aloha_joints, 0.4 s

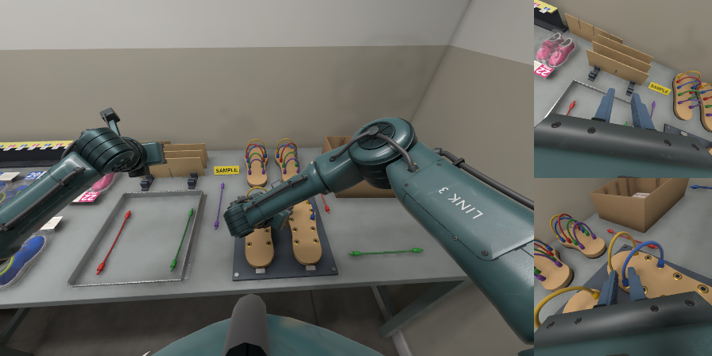R joints 89 -3 -129 84 51 -97 -37, 526 -94 71, 62 -60 -50, -70 -72 0, 18. L joints 48 47 -43 112 26 -82 -125, 582 268 214, 76 12 -63, 17 -98 2, 30. Torso joints 444. Base. Camera 113 -6 540, 75 -5 -66, -7 -100 0
[0.843, 0.814, -0.755, 1.954, 0.458, -1.431, -2.187, 0.27, 1.557, -0.044, -2.254, 1.470, 0.899, -1.692, -0.644, 0.17, 0.444, 0.000, 0.000, 0.000]

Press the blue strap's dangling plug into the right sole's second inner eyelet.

[0.843, 0.814, -0.755, 1.954, 0.458, -1.431, -2.187, 0.27, 1.561, -0.043, -2.250, 1.471, 0.901, -1.694, -0.647, 0.00, 0.444, 0.000, 0.000, 0.000]
